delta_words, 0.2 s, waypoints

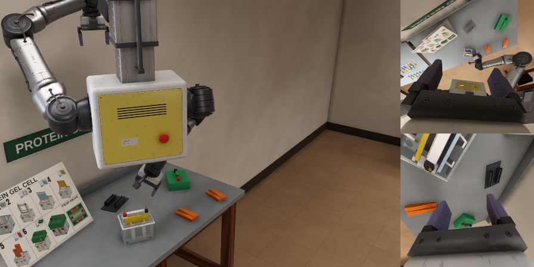R -230 883 1529, -32 90 29, -88 -40 24, 74. L -436 287 1690, 0 100 1, 95 0 33, 94. Base. Camera 1069, 0 38 92, 100 -1 0

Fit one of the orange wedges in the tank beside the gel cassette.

R right 33 down 10 away 15 tipaway 11 ccw 13 tipleft 1 open 1 L right 0
